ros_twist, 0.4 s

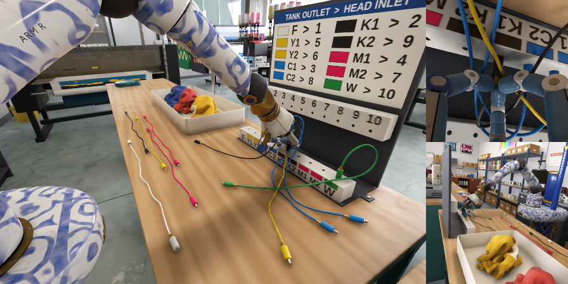R 772 70 904, 69 5 -72, 13 97 20, 2, tips 0 -13 133, 9 5 131, -2 2 133. Base. Camera 289 -339 1190, 41 80 -44, 88 -47 -3

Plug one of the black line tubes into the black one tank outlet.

twist: {linear: {x: 0.000, y: 0.001, z: -0.011}, angular: {x: 0.00, y: 0.00, z: 0.00}}
gripper: {position: 0.000}
thumb: {thumb_x: 0.000, thumb_y: 0.000, thumb_z: 0.000}
index: {index_x: 0.000, index_y: 0.000, index_z: 0.000}
middle: {middle_x: 0.000, middle_y: 0.000, middle_z: 0.000}
cmd_vel: {linear: {x: 0.000, y: 0.000}, angular: {z: 0.000}}
